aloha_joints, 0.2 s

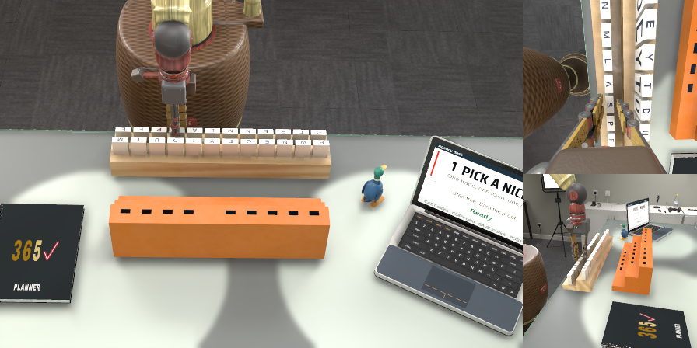R joints 3 -7 29 118 0 40 -89, 422 -22 75, -1 0 -100, 100 -6 -1, 28. Torso joints 319. Camera 1821 -1 1590, -63 9 -77, 8 100 4
[0.057, -0.129, 0.512, 2.062, -0.003, 0.699, -1.562, 0.21, 0.319]

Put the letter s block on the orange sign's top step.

[0.055, -0.127, 0.525, 2.069, -0.010, 0.668, -1.554, 0.06, 0.319]
